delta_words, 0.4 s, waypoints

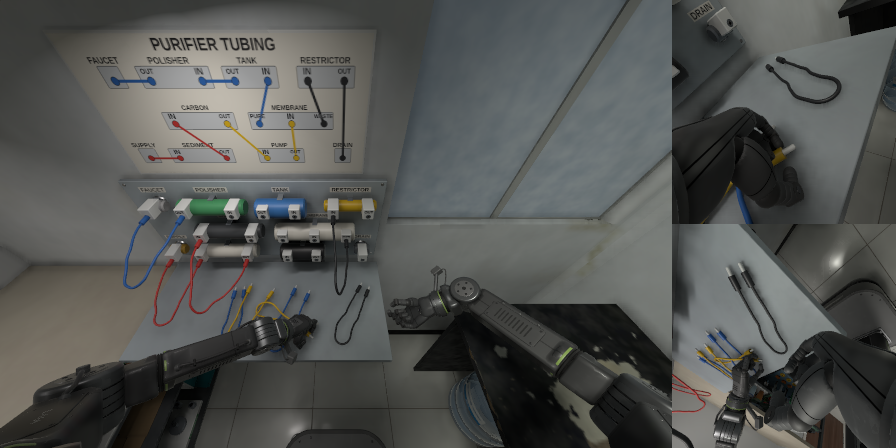R 143 596 286, -100 -8 -3, -8 100 -4, 14, tips 14 20 90, 14 59 91, 5 36 62, -8 34 56, -18 33 50. L -88 747 264, 16 98 -10, -56 0 -83, 14, tips 14 -21 90, 14 -59 92, 6 -36 62, -8 -34 55, -18 -33 50. Base. Head 0 44. Camera 746, 0 69 72, 100 0 0

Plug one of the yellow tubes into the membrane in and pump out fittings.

R left 1 up 1 close 1t500499500i500500500m500500500r500500500l501500500 L left 16 down 1 near 20 open 1t500501500i501501499m499500500r500500500l500499499 B501500500 E500500
